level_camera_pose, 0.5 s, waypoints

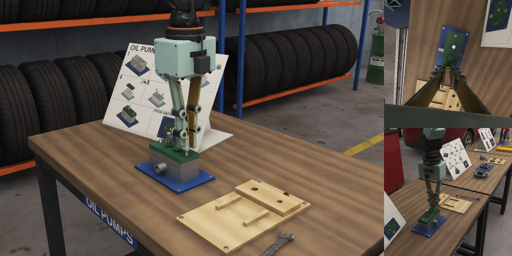R -15 354 886, 0 100 0, 70 0 72, 12. Base. Camera 467, 0 34 94, 100 1 0
R496589471500600500570500572012 B500500500

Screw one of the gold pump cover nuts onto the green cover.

R496590471500600500570500572000
